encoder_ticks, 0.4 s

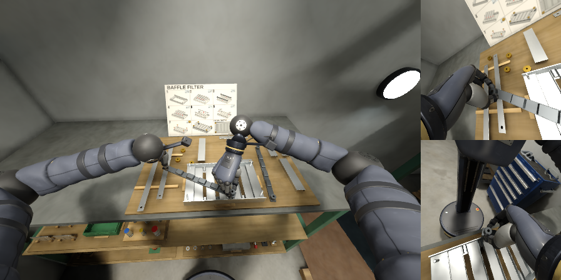R joints 75 30 -76 99 117 -95 -65, 383 -74 958, -13 -15 -98, -77 64 0, 6, tips 16 32 124, 18 60 125, 7 45 63, -10 42 56, -22 42 51. L joints 71 46 -75 125 43 -101 90, 499 178 957, 1 0 -100, -94 -35 0, 6, tips 16 -32 124, 18 -60 126, 7 -45 63, -10 -43 56, -22 -42 51. Torso joints 680. Base. Camera 135 0 1400, 76 0 -65, -1 -100 0
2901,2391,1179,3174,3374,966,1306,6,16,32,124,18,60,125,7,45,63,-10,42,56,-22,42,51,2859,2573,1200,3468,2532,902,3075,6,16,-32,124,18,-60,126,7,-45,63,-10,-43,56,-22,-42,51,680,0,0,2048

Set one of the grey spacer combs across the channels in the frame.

2976,2469,1085,3154,3406,837,1016,0,17,53,116,19,40,117,7,45,63,-10,42,57,-21,42,51,3044,2366,986,3509,2741,731,3591,0,17,-51,117,20,-40,117,6,-45,63,-10,-44,56,-22,-42,51,680,0,0,2048
